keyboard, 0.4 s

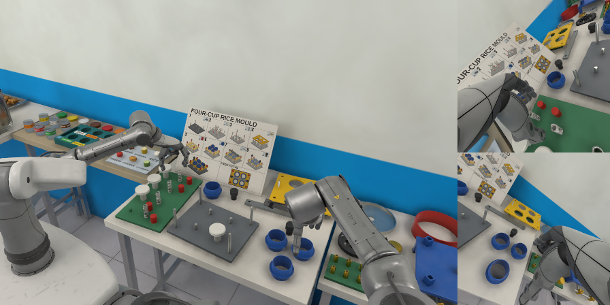R 225 703 704, 0 100 0, 51 0 86, 104, tips 9 -10 133, 25 112 135, 7 113 135, -11 113 131. L -201 762 1141, 0 100 0, -88 0 -47, 71, tips 12 -8 134, 26 -95 136, 7 -95 135, -11 -44 71. Base. Camera 893, 1 52 85, 100 -3 0

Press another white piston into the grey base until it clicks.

L> a44 f21 w68 q1
